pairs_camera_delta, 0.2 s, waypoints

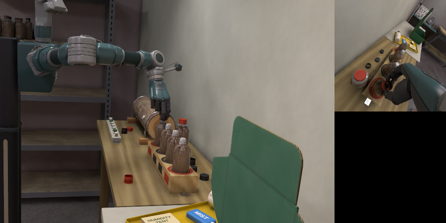R -18 14 1488, -3 92 39, 28 38 -88, 21, tips 15 28 124, 25 65 126, 6 63 125, -10 43 56, -22 42 51. Base. Camera 489, 7 -98 -20

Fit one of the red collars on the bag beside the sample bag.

position x=+0 y=+11 z=+2 rotation rx=+0.0 ry=+0.0 rz=-0.1 grip=-14 thumb thumb_x=+3 thumb_y=+18 thumb_z=-5 index index_x=-2 index_y=-14 index_z=-5 middle middle_x=+0 middle_y=-5 middle_z=-2 ring ring_x=+0 ring_y=-1 ring_z=+0 little little_x=+0 little_y=+0 little_z=+0 | base forward=+0 left=+0 turn_left=+0.0
